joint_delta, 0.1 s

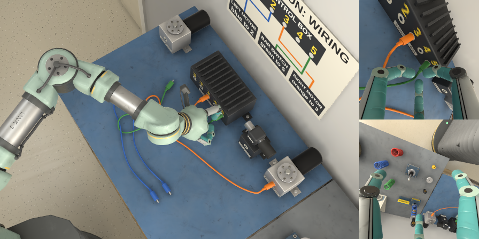R joints 128 46 -94 90 -122 148 79, 449 -286 283, 0 0 -100, 0 100 0, 142, tips 0 -82 147, 71 41 147, -71 41 147. L joints 99 40 -106 97 -147 78 56, 673 242 46, 65 11 -76, 75 12 65, 18, tips 0 17 133, 15 -9 132, -14 -9 132. Torso joints 209. Base. Camera 403 -162 1256, 14 34 -93, 92 -39 0

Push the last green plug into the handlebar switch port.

R500500500501500500500500 L539533497553507548503501t500500500i501500500m499499500 B500500500
